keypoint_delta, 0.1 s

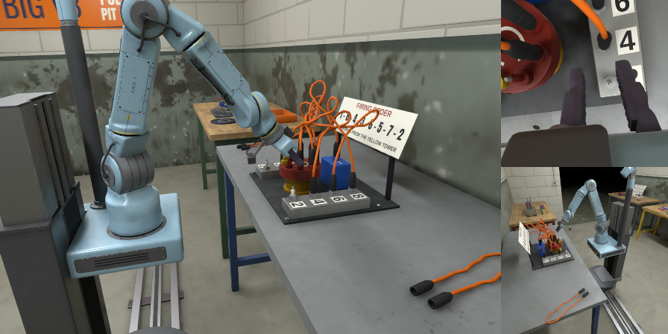R 117 292 904, 63 76 15, 24 -1 -97, 28. Base. Camera 1297, -1 33 94, 100 3 0

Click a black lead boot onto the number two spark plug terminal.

R526508445489505503493505504 B500500500
